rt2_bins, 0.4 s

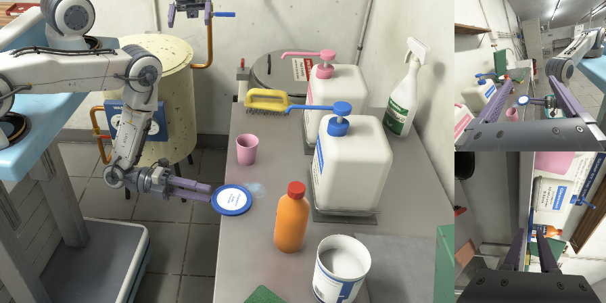R 669 -53 4, 99 -14 0, 0 0 100, 26. L 580 224 328, 17 -98 -7, -98 -17 -7, 80. Camera 834 -744 744, -12 75 -65, 99 16 0

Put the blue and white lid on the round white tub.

0 131 128 129 128 128 128 171 128 128 128 128 128 128 0
